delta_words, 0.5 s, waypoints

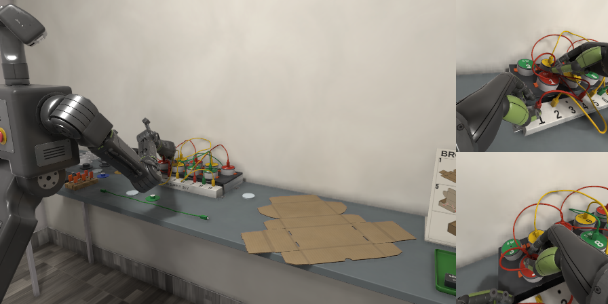R -304 424 1535, -30 67 68, 91 -1 42, 1, tips 16 35 124, 16 58 125, 6 44 72, -10 40 64, -22 41 56. L -402 475 1519, 66 67 -34, -51 7 -86, 9, tips 15 -29 125, 15 -64 126, 6 -44 74, -10 -40 66, -21 -39 59. Base. Camera 1339, 0 26 97, 100 0 0

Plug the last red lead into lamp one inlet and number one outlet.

R down 12 tipnear 1 cw 1 tipleft 1 open 8t499494500i499506500m500500502r500500502l500499502 L right 9 up 57 away 39 ccw 1 tipleft 6 open 1t500500500i500500500m500500500l500500499 B500501500
